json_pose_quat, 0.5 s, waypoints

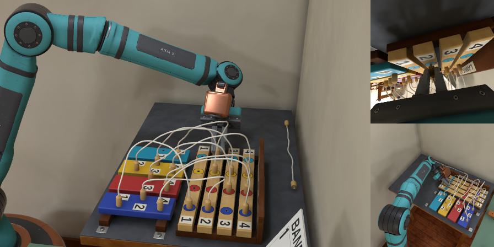R 656 -415 61, -50 -61 -61, 77 -64 0, 13. Base. Camera 44 -1278 642, 46 78 -43, 86 -51 0
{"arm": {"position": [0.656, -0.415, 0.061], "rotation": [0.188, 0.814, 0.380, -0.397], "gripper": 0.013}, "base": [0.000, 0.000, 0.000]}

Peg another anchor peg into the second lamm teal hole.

{"arm": {"position": [0.656, -0.415, 0.047], "rotation": [0.185, 0.815, 0.381, -0.395], "gripper": 0.000}}
